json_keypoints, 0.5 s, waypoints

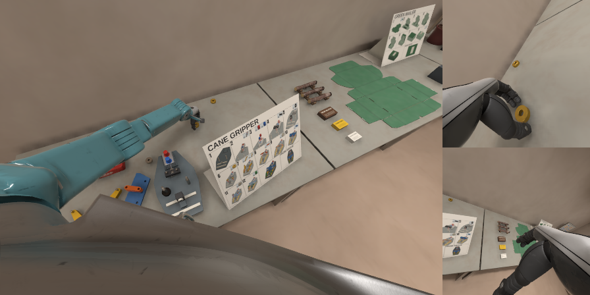R 426 -363 1297, 0 0 -100, 100 0 0, 96, tips 15 -12 123, 21 106 124, 4 106 125. L 622 296 778, 0 0 -100, -99 -16 0, 47, tips 15 -16 124, 24 -77 125, 7 -78 126. Base. Head 15 57. Camera 111 18 1426, 52 14 -84, 26 -97 0
{"right": {"points": [426.2, -362.7, 1417.5, 368.0, -362.7, 1297.6, 484.0, -362.6, 1297.4], "thumb": [15.0, -12.0, 123.1], "index": [21.2, 105.6, 124.3], "middle": [4.0, 106.3, 125.3]}, "left": {"points": [622.4, 296.7, 897.8, 589.1, 291.1, 778.0, 654.8, 301.8, 777.7], "thumb": [15.3, -16.1, 124.5], "index": [24.1, -77.5, 125.4], "middle": [6.6, -77.8, 125.8]}, "base": [0.0, 0.0, 0.000], "head": [0.264, 1.001]}

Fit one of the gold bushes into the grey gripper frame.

{"right": {"points": [426.1, -362.6, 1417.5, 367.9, -362.6, 1297.7, 483.9, -362.5, 1297.4]}, "left": {"points": [621.5, 296.4, 893.8, 594.5, 292.0, 773.7, 649.6, 301.0, 773.9], "thumb": [15.2, -22.2, 124.4], "index": [24.1, -72.5, 125.4], "middle": [6.5, -71.7, 125.6]}, "head": [0.262, 1.000]}
